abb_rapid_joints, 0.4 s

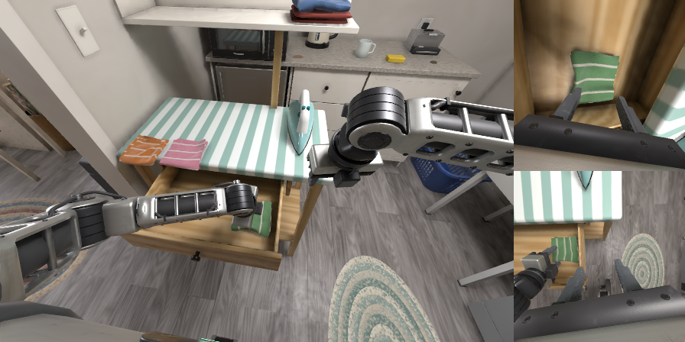R joints 82 37 -86 122 67 -90 73, 407 -102 1018, 30 0 -95, 18 -98 5, 54. L joints 40 29 -77 102 23 -77 -20, 424 81 808, 41 -2 -91, 91 -6 41, 63. Torso joints 485. Base. Head 9 49. Camera 117 12 1355, 65 10 -75, 15 -99 0
T_ROB_R: MoveAbsJ [82.1,37.5,-86.0,122.2,66.7,-90.5,72.9], vmax, fine, tool0;
T_ROB_R: g_MoveTo 54.3;
T_ROB_L: MoveAbsJ [39.7,28.8,-76.9,101.9,22.5,-76.8,-20.4], vmax, fine, tool0;
T_ROB_L: g_MoveTo 63.3;
Set_torso [484.6];
Set_base [0.0,0.0,0.0];
Set_head [8.6,48.7];

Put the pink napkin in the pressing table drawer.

T_ROB_L: MoveAbsJ [39.2,32.4,-76.9,107.2,16.2,-76.5,-17.7], vmax, fine, tool0;
